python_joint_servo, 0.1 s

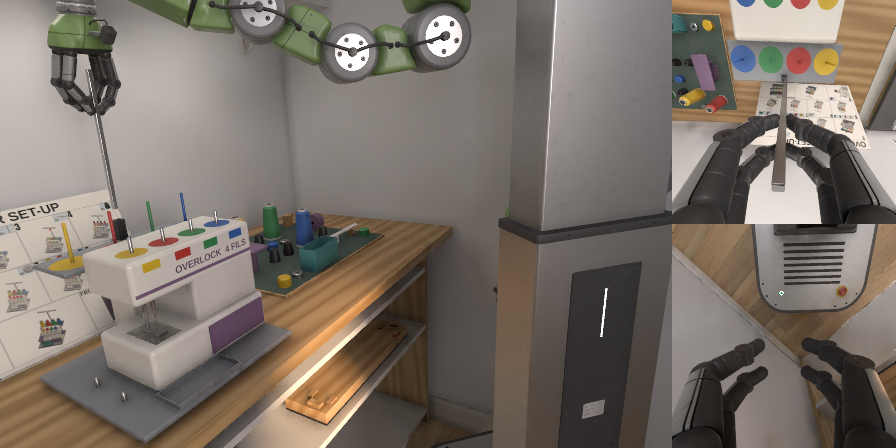R joints -28 -46 38 78 24 -83 -38, 228 -118 650, 0 0 -100, 0 100 0, 40, tips 18 -28 146, 18 28 147, -18 28 147, -18 -28 147. L joints 87 84 21 13 64 -143 -73, 144 836 1251, 13 12 -98, -70 71 0, 1, tips 18 7 146, 18 -10 146, -18 -5 145, -18 5 145. Torso joints 742. Base. Camera -758 586 1236, 94 -20 -27, -22 -97 -7
right.servo_j([-0.486, -0.797, 0.665, 1.353, 0.416, -1.446, -0.670])
right.gripper.move(0.040)
right.move_thumb(0.018, -0.028, 0.146)
right.move_index(0.018, 0.028, 0.147)
right.move_middle(-0.018, 0.028, 0.147)
right.move_ring(-0.018, -0.028, 0.147)
left.servo_j([1.516, 1.469, 0.364, 0.226, 1.110, -2.498, -1.275])
left.gripper.move(0.001)
left.move_thumb(0.018, 0.007, 0.146)
left.move_index(0.018, -0.010, 0.146)
left.move_middle(-0.018, -0.005, 0.145)
left.move_ring(-0.018, 0.005, 0.145)
torso.move(0.742)
base.move(0.000, 0.000, 0.000)

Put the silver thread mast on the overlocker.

left.servo_j([1.517, 1.465, 0.363, 0.232, 1.105, -2.495, -1.278])
left.gripper.move(0.000)
left.move_thumb(0.018, -0.020, 0.129)
left.move_index(0.018, 0.029, 0.118)
left.move_middle(-0.018, 0.030, 0.119)
left.move_ring(-0.018, -0.030, 0.119)
